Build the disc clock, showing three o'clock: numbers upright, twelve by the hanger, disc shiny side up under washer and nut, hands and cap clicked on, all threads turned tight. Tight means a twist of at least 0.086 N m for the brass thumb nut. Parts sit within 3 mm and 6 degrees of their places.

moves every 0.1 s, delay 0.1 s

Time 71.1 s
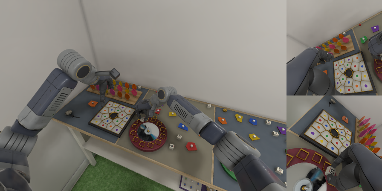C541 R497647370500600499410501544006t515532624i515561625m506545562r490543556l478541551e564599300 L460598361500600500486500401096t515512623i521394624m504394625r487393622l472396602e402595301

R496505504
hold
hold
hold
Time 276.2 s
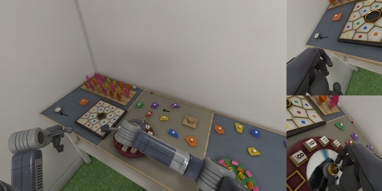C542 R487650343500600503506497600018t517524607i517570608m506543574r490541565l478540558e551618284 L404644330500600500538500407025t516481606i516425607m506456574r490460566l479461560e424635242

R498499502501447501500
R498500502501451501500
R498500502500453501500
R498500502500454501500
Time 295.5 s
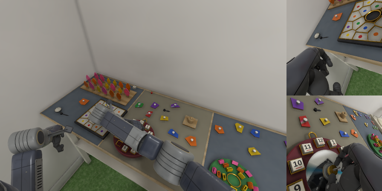C542 R487649342503600500598497520012t518527607i518564608m507545563r490542557l478541552e516600290 L404643330500600500538500407025t516481606i516425607m506456574r490460566l479461560e424635242

Rt499497500m500500506r500499504l500498503
Rt499500500i500502500m500499507l501498503
R498501502500489500500t500501500m500500506r500497504l501498503
R498501502500469500500m499500505r500498504l501499503
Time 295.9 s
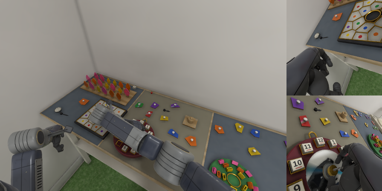C542 R487649342503600500598497520019t517523607i517570608m507544569r490541560l478540555e516600290 L404643330500600500538500407025t516481606i516425607m506456574r490460566l479461560e424635242

R499501501500454500500l500500502
R499501500500446500500l500500502e568531496
R499501500501443501500m500500501r500500502
R497501500500442501500l500500502
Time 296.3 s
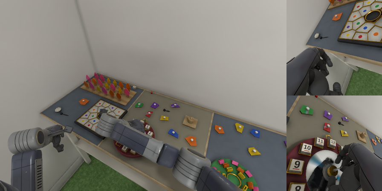C542 R487649343502600502568497573018t517524607i517570608m506544574r490539564l479539558e534610290 L404643330500600500538500407025t516481606i516425607m506456574r490460566l479461560e424635242

R496500501500442500500r500501501e567515485
R497500501501442500500e564508485
R497500501501443501500
R497499501500447501500r500500501
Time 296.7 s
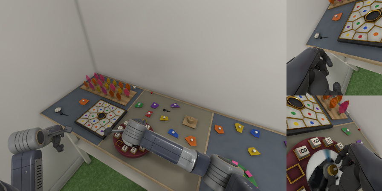C542 R487650343500600503488497599018t517524607i517570608m506544574r491540565l479539559e557615286 L404643330500600500538500407025t516481606i516425607m506456574r490460566l479461560e423635242

R497499501500450501500e539488497
R498500502500453501500
R498500502500455501500
R498500502500455501500
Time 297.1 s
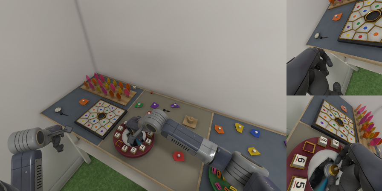C542 R486650343498600502423497564018t517524607i517570608m506544574r491540566l479539560e570610287 L404643330500600500538500407025t516481606i516425607m506456574r490460566l479461560e423635242

R498499502500454501500
R497499502500454501500t500502500i500498500
R497500500500452501500t501510500i501495500
R497500500500450500500
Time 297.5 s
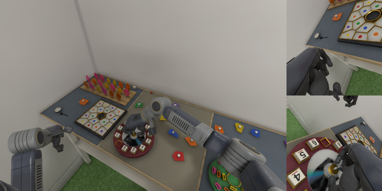C542 R486650343497600499400497501018t517524607i517570608m506544574r491540566l479539560e565602295 L404643330500600500538500407025t516481606i516425607m506456574r490460566l479461560e423635242

R497499500501459501500t500503500i500495500
R497499500501479501500t500496499i500498499
R498501500500503500500t500502497i501495497m500500498r499501498l500501498e518503496
R499502501500529499500i501495497m500500497r500500497l501500497e545518486
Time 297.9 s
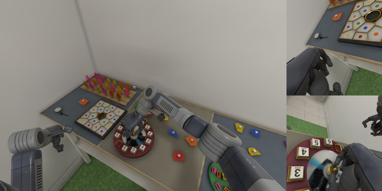C542 R486649343496600498415496448011t518528607i517565608m506544574r491540566l479539560e550594301 L404643330500600500538500407025t516481606i516425607m506456574r490460566l479461560e424635242

R501502501500545499500t500505498i501495498m500500497r500500497l501500497
R501502500500548500500t500506498i500494498m500500497r500500497l501500498
R500502500500547500500t500506498i501492498m500500497r500500497l500501498
R500502500500547500500t500507497m500500497r500500497e527527470
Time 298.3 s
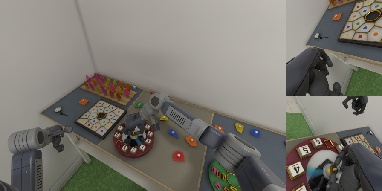C542 R486649343496600500400496500010t517529606i518564607m506544571r490540563l479539556e565602295 L404643330500600500538500407025t516481606i516425607m506456574r490460566l479461560e423635242

R500502500500546500500t501507497i502491497m500500497l500501498
R500502500500545499500t501508496i502490496m500500497r500501498l500501498
R499503499500546499500t501509496
R499503499500548499500
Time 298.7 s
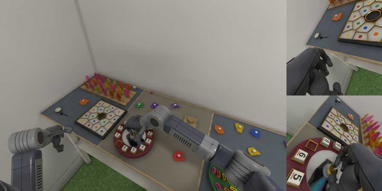C542 R486649343497600502423496564010t518529607i518564607m506544567r490540560l479541554e569611287 L404644330500600500538500407025t516481606i516425607m506456574r490460566l479461560e424635242

R499503499500551499500t501510495i502489495m500501498r499501498l500500499
R499503499499555499500
R499503499499558499500t501512494i502488494m500501498l500501498e463503504
R499503500500559499500r500501498
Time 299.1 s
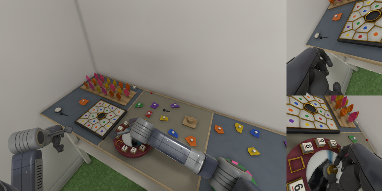C542 R486649343498600503488497599010t518529607i519564607m506545564r490542558l478541553e557617285 L404644330500600500538500407025t516481606i516425607m506456574r490460566l479461560e423635242

R498503500500559498500
R498503500499559498500e453484508
R498503501499557499500
R498503501500554499500
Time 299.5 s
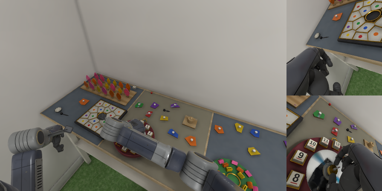C542 R487649343501600502569498573010t517529607i519564607m506545564r490542556l478542551e533611289 L404643330500600500538500407025t516481606i516425607m506456574r490460566l479461560e423635243

R498503502500544499500
R498503502499523499500
R498503502499507499500
hold
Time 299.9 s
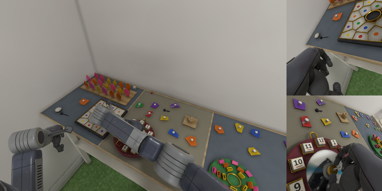C542 R487649343503600501598497521010t517529607i519564607m506545564r490542556l478542551e516601290 L405644330500600500538500407025t516481606i516425607m506456574r490460566l479461560e424635242

hold
Rt501507497i500492497
Rt500501500i500499500
Rt500499500i500501500
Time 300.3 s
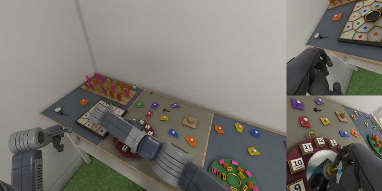C542 R486649342503600501598497520010t517529607i519564607m506545564r490542556l478542551e515600290 L405643330500600500538500407025t516481606i516425607m506456574r490460566l479461560e424635242

Rt500497500i501503500
Rt499496500i500504500
R498502501t500495501i500505500
Rt500497500i500503500
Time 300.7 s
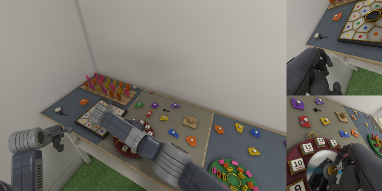C542 R487649342503600501598497520014t517526607i519566608m506545564r490542556l478542551e515600289 L404643330500600500538500407025t516481606i516425607m506456574r490460566l479461560e424635242

Ri499502500m500499504r500498502l500499501
R497501501500492500500m500500506r500498506l501498505
R498501501500473500500i498501500m500500506l500499504
R500502501500456500500m500500506l501498504e558534499
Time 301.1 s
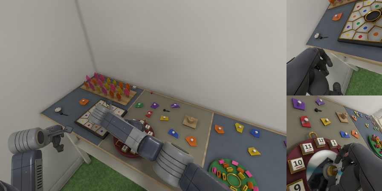C542 R487649342503600501597497525018t516523607i518570608m506544567r490541558l478541553e517602289 L404643330500600500538500407025t516481606i516425607m506456574r490460566l479461560e424635242

R500502501500447500500i499500500m500499505r500500502l501498503
R498501500500444500500r500500502l501499503
R497500500500442500500r500500502e569523488
R497500501501442501500r500500502
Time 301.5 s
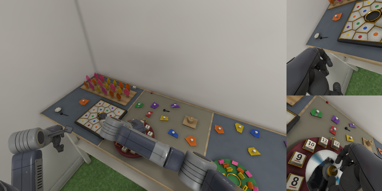C542 R487650343502600502555497583018t517523607i517570608m506544573r490540563l479538558e538613288 L404643330500600500538500407025t516481606i516425607m506456574r490460566l479461560e424635242

R497500500500442501500r500500502l500500501e564512482
R497499501500442501500l500500501
R497499502501446501500e549497490
R497500502501450501500
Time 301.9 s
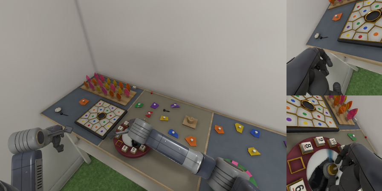C542 R487650343499600502471498596018t517523607i517570608m506544574r490540565l479539559e560617284 L404644330500600500538500407025t516481606i516425607m506456574r490460566l479461560e424635242

R498500502500453501500
R498500502500454501500
R498500502500455501500
R498499502500455501500
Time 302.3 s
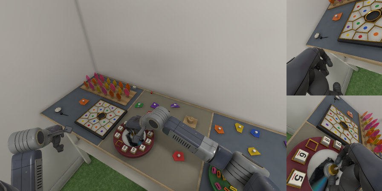C542 R486650343498600501415497552018t517523607i517570608m506544574r490540566l479539559e570610287 L404643330500600500538500407025t516481606i516425607m506456574r490460566l479461560e423635242

R497499502500454501500
R497500500500452500500t501509500i501492500
R497500500500451500500t501507500i500498500
R497499500500456501500t500500499
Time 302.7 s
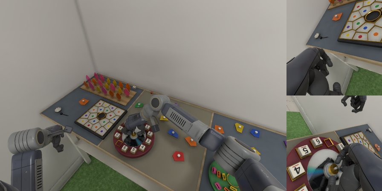C542 R486650343497600499401497486016t517525607i517568608m506544574r490540566l479539559e561602296 L404643330500600500538500407025t516481606i516425607m506456574r490460566l479461560e423635242

R497500500500474501500t500500499i500499500
R498501500501498500500i501495499m500500499r500500499l500500499
R501502501501524499500t500502499i501494498m500500498r500500498l500501498e542517488
R501502501500541499500t500504499i501493498m500500497r500500497
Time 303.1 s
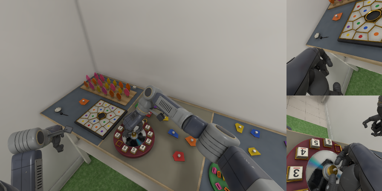C542 R486649343497600498413496451012t517528606i517566608m506544574r490540566l479539559e550595301 L404644330500600500538500407025t516481606i516425607m506456574r490460566l479461560e424635242

R501502500500547500500t501505498i501494498m500500497l500501498
R501502501500548500500i501493498r500501498
R500502500500547500500t501506498m500500498r500501498l501500498
R500502500500545500500i501492497e526516477
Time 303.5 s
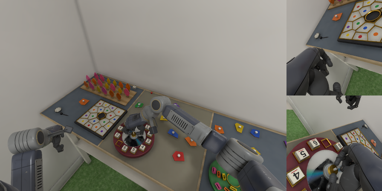C542 R486649343497600500401497513010t517529606i518564607m506544570r490540563l478540557e567605293 L404643330500600500538500407025t516481606i516425607m506456574r490460566l479461560e423635242

R500502500500544500500t500506497i501491496m500500498
R500502500500544500500t501507497i502490496r500500499l500500499
R500502500500546499500t501508496
R499502500500549499500
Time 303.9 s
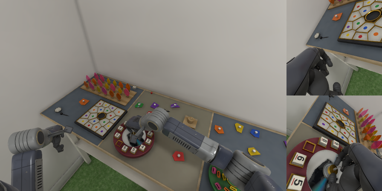C542 R486649343497600502430496572010t517529606i518564608m506544568r490541561l479540555e569611287 L404644330500600500538500407025t516481606i516425607m506456574r490460566l479461560e424635242

R499502500500551500500t501509496i502489495m500500499r500501499l500501499e477513495
R499502500500552500500
R499502500499552499500t501510495i502488494m500501499r500501498
R499502500499552499500e462496506
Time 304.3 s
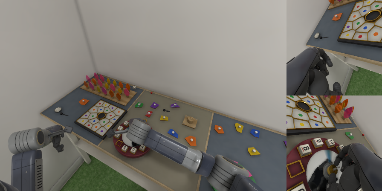C542 R486649343499600503498497600010t518529607i519564608m506544567r490542560l478541554e555615287 L404643330500600500538500407025t516481606i516425607m506456574r490460566l479461560e423635242

R499502500500553499500t501512494i502487493m500500499l500500499
R498502500500553499500
R498502500499546499500t501513493i501486492m500500499
R499502500499526499500
